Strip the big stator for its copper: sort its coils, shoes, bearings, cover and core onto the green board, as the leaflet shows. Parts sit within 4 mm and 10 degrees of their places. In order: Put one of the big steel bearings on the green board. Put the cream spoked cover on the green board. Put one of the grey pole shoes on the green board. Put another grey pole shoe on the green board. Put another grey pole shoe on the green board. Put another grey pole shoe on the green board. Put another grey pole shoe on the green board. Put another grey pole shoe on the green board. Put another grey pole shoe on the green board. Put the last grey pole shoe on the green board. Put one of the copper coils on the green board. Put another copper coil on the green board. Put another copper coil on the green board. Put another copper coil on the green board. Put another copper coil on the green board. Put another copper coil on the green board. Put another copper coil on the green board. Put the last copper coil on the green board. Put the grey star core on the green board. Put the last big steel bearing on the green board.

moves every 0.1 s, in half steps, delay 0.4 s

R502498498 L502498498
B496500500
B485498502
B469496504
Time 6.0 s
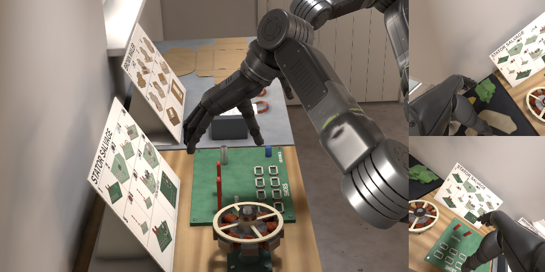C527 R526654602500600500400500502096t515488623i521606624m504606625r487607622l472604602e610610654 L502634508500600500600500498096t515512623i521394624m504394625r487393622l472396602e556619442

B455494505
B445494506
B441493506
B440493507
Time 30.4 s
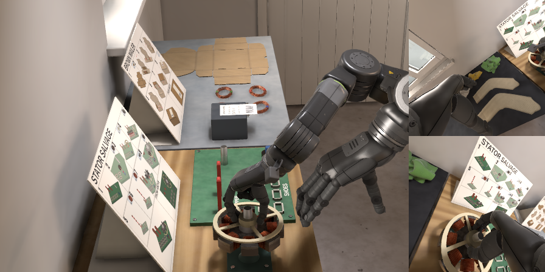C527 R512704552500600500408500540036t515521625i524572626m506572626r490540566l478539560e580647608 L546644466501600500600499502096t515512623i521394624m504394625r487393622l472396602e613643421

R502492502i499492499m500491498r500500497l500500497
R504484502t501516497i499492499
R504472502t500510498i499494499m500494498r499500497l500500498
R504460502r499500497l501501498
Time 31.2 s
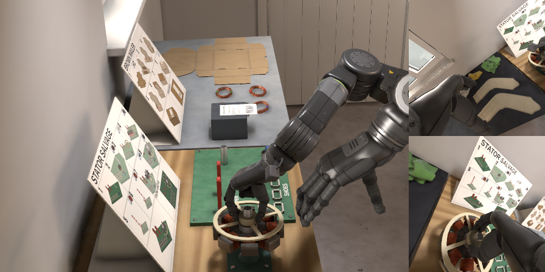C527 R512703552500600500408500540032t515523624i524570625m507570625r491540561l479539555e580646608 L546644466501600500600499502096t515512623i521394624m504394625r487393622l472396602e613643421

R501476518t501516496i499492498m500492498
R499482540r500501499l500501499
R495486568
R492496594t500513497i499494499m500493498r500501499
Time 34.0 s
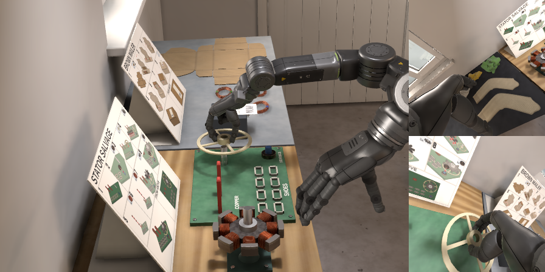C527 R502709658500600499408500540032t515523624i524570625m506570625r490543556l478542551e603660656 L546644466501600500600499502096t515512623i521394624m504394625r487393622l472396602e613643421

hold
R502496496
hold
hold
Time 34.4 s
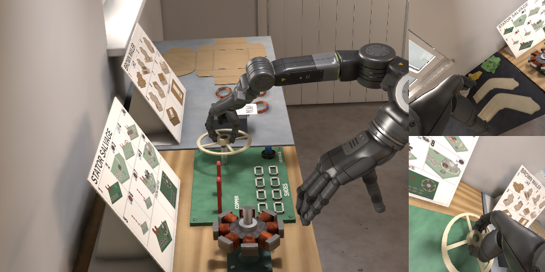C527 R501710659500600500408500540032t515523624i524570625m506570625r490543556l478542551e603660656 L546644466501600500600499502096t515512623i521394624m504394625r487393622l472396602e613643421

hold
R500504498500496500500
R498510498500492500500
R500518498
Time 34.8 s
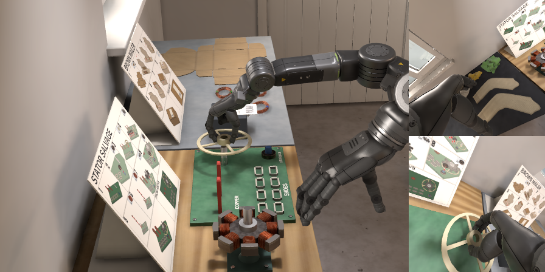C527 R501710659500600500408500540032t515523624i524570625m506570625r490543556l478542551e603660656 L546644466501600500600499502096t515512623i521394624m504394625r487393622l472396602e613643421

R502520498
R502522498
R502522500
R502534500
R502544498
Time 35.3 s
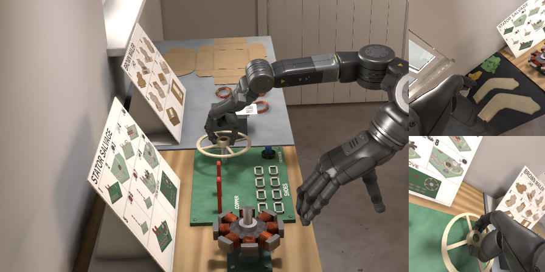C527 R501712659500600500407500537032t515523624i524570625m506570625r490543556l478542551e603661656 L546644466501600500600499502096t515512623i521394624m504394625r487393622l472396602e613643421

R502550498
R502544498
R502530500
R502516498
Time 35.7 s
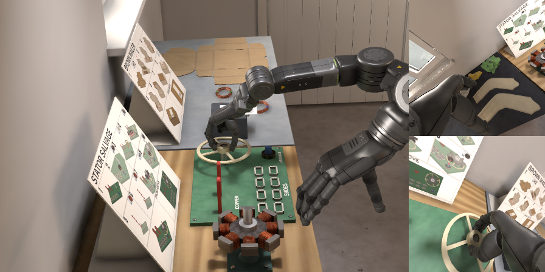C527 R501717659500600500407500537032t515523624i524570625m506570625r490543556l478542551e603663656 L546644466501600500600499502096t515512623i521394624m504394625r487393622l472396602e613643421

R502504498
hold
hold
R502498500t501508499i500497500m500495499
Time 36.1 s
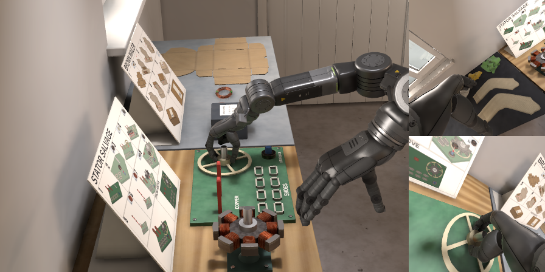C527 R501726659500600500407500537032t515523624i524570625m506570625r490543556l478542551e602667656 L546644466501600500600499502096t515512623i521394624m504394625r487393622l472396602e613643421

R502500500t500503500i500499500m500498500
Rt500499500i500501500m500501500
Rt500499500i500501500m500501500
Rt500498500i500502500m500502500
Rt500498500i500503500m500503500
Rt500494500i500506500m500506500r500499501l500499501
R502496498t500492500i500506500m500506500r500497503
R502484498t500492500r500498506l501498505
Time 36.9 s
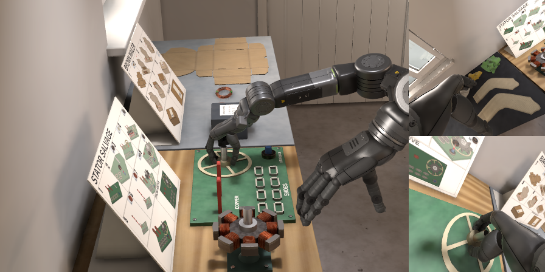C527 R501727659500600500407500537035t515521625i524571625m506571625r490543556l478542551e602667656 L546644466501600500600499502096t515512623i521394624m504394625r487393622l472396602e613643421

R502468498m500503500l501499504
R502444500t500500499m500501500l501498504
R502428500t500502500r500500502l500499504
R502422498r500500502l500500504
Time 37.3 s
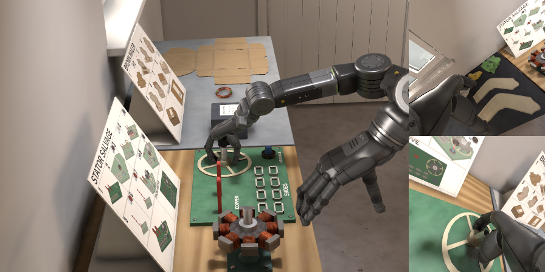C527 R501727659500600500407500537047t515516624i524577625m506577625r490540558l478541552e602667656 L546644466501600500600499502096t515512623i521394624m504394625r487393622l472396602e613643421

R502428498r500500502e500470494
R502440498r500500502e498474494
R502454500500498500500r500500502e498478494
R502474498r500500502e496492496
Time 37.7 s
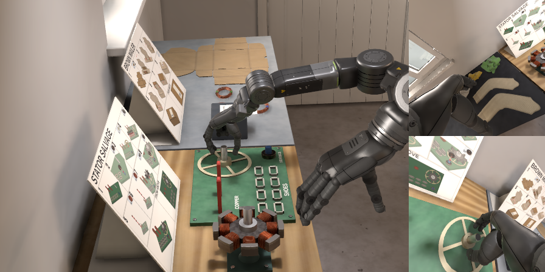C527 R501717659500600500407500537049t515514624i524578625m506579625r490540563l479539558e603664656 L546644466501600500600499502096t515512623i521394624m504394625r487393622l472396602e613643421

hold
hold
R502498500
hold
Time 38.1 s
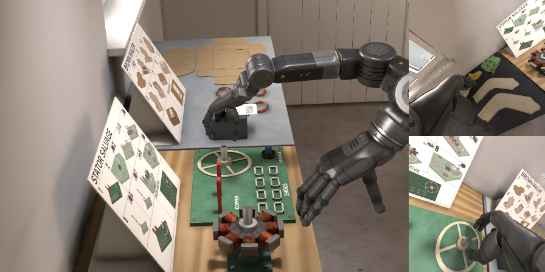C527 R501707659500600500407500536049t515515624i524578625m506579625r490540565l479539560e603659655 L546644466501600500600499502096t515512623i521394624m504394625r487393622l472396602e613643421

Ri499502500m500499500
Rt500494501i498508501m499490497
Rt500484501i495518501m498472478
Rt500477499i495523499m499467459
Rt500479497i494518497m501477460
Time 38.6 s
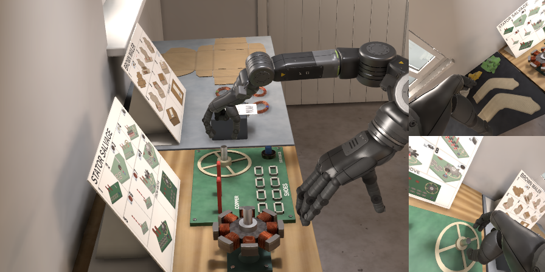C527 R501706659500600500407500536049t515515624i524578625m506579625r490540566l479539560e603659655 L546644466501600500600499502096t515512623i521394624m504394625r487393622l472396602e613643421

Ri495510497m501492472
Rt500494499m501498490
Ri499503499m501500495
Rm500500497
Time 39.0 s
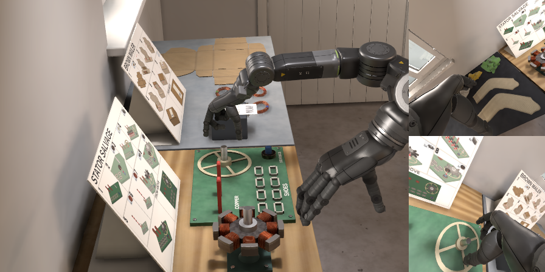C527 R501706659500600500407500536062t515497625i519600626m505547594r490540566l479539560e603659655 L546644466501600500600499502096t515512623i521394624m504394625r487393622l472396602e613643421

hold
R507498493t500511502i500495502
R512498481500498500500t500516502i500489502
R523496460500496500500t500515501i500489501
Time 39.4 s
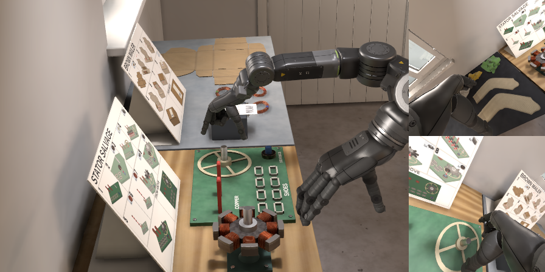C527 R501706659500600500407500536072t515487623i515606624m506543576r490540566l479539560e603659655 L546644466501600500600499502096t515512623i521394624m504394625r487393622l472396602e613643421

R537496435500492500500t500510500i500488500
R549496414500490500500t500509500i500490500
R556498402500488500500t500512500i500488500
R554496396500488500500t500512500i500488500
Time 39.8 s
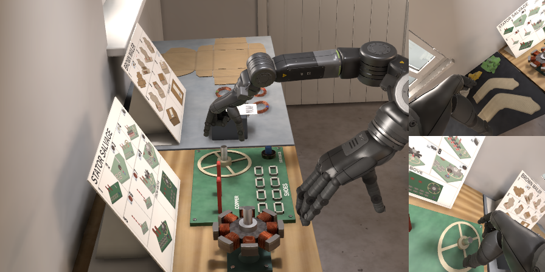C527 R502706656500600500406500535056t515500625i515597626m506543574r490540566l479539560e604659656 L546644466501600500600499502096t515512623i521394624m504394625r487393622l472396602e613643421

R547496393500488500500t500503500i500494500
R531494392500486500500t500503499i500496499m500500499r500500499l500500499e485484487
R513494389500486498500t500499500i500498500m500501500r499500500l500499500
R499492386498486498500t500502500i500497500
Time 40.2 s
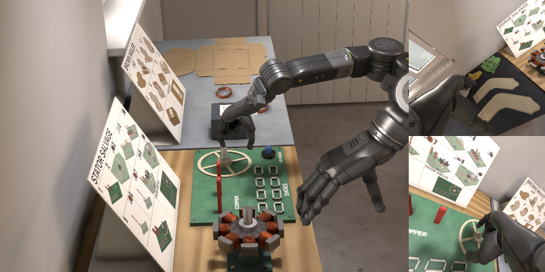C527 R511706640499600500404499529036t515513625i515583626m506543574r490540566l479539560e609658660 L546644466501600500600499502096t515512623i521394624m504394625r487393622l472396602e613643421

R489490383498488498500t500503500i500495500
R487490385500488500500t501511498i501488498m500500497r500501498l501501498
R485490384500488500500t500502500i500498500m500499500r501500500l501500500
R487492387500486500500t500498500i499503500e449482438
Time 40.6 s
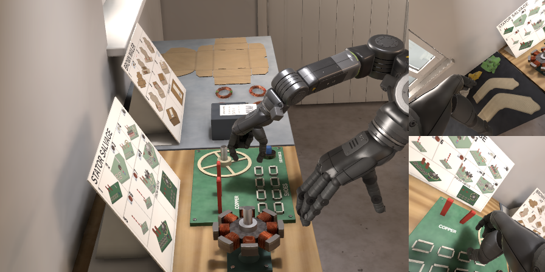C527 R516706623499600500402499522029t515516624i515577625m506543574r490540566l478539559e608655659 L546644466501600500600499502096t515512623i521394624m504394625r487393622l472396602e613643421

R489492385500486500500i499506501m500500502r500500501l500500501
R493492387500488502500
R501498392500488500500
R505500410500490500500
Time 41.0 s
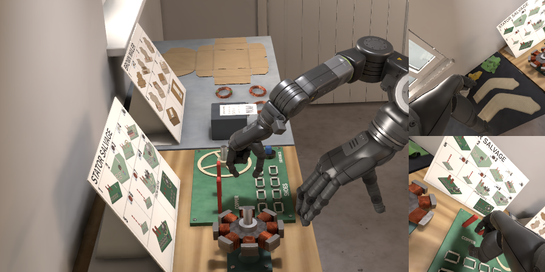C527 R513704598500600500401500513020t516522624i516571625m506543573r490540565l479539559e599653649 L546644466501600500600499502096t515512623i521394624m504394625r487393622l472396602e613643421

R507502436
R507500464498496502500
R505498484
R502498498
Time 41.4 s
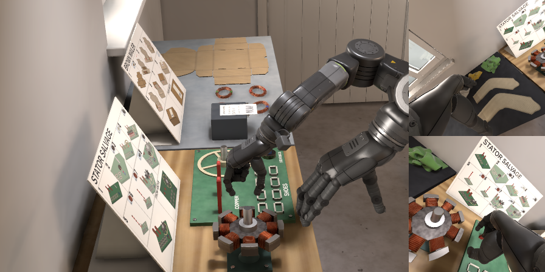C527 R512704576500600501400500504026t515518624i515575625m506543574r490540566l479539560e590650637 L546644466501600500600499502096t515512623i521394624m504394625r487393622l472396602e613643421

R502498502500500500500
hold
hold
R502502502
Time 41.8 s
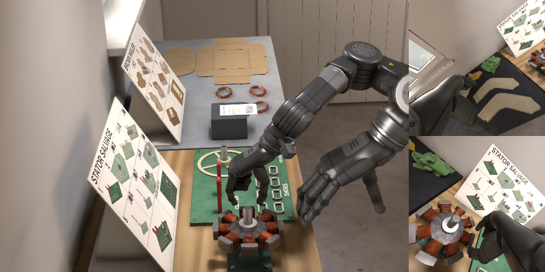C527 R513704569500600500400500502026t515518624i515575625m506543574r490540566l479539560e587650632 L546644466501600500600499502096t515512623i521394624m504394625r487393622l472396602e613643421

R502510502
R502520502
R502526502t500503500i500498500
R502524502t500506500i500495500
R502520502
Rt500504500i500495500
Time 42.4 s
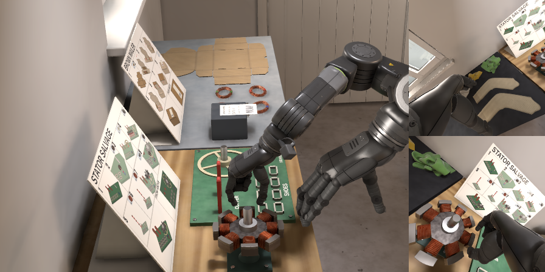C527 R513705569500600500400500502026t515518624i515575625m506543574r490540566l479539560e587650632 L546644466501600500600499502096t515512623i521394624m504394625r487393622l472396602e613643421

Rt500499500i500498500
Rt500505499i500494499m500500499
Rt500512497i501488497m500500497r500500497l500500497
Rt501518496i502483496l501500497
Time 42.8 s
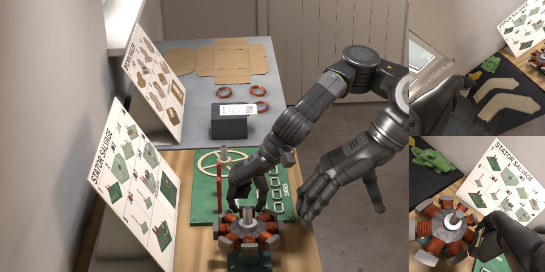C527 R513710570500600500400500502021t515522624i515572625m506543574r490540566l479539560e586653632 L546644466501600500600499502096t515512623i521394624m504394625r487393622l472396602e613643421

Rm500500497r500500497
Ri502484496m500500497r500500497l501501498
R502498502m500500497l501500498
R502500504m500500497r500500497l500500498
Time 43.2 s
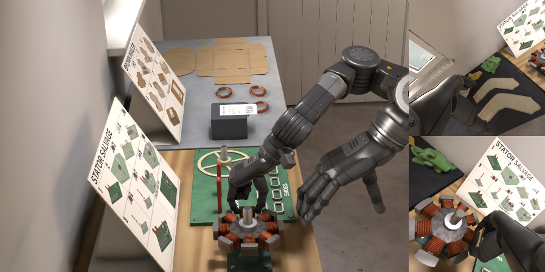C527 R513710570500600500400500502018t515524624i515570625m506544572r490540564l478539558e586653632 L546644466501600500600499502096t515512623i521394624m504394625r487393622l472396602e613643421

Rm500500497r500500497l500500498
hold
Rm500500497r500501497l500501498
R502498502
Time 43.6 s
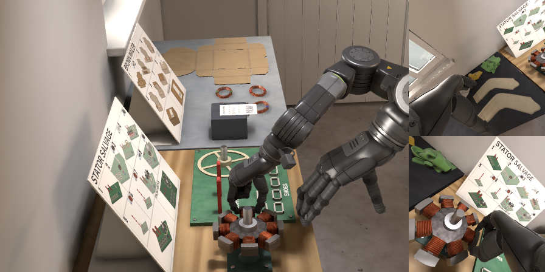C527 R513710570500600500400500502018t515524624i515570625m506544569r490540561l479540555e586653632 L546644466501600500600499502096t515512623i521394624m504394625r487393622l472396602e613643421

R506498502500506500500
R512498501500514500500m500501498r500501499l500501499
R518498499500526500500
R524498498500534500500
R528498496500540500500r499501499l500501499e492482473
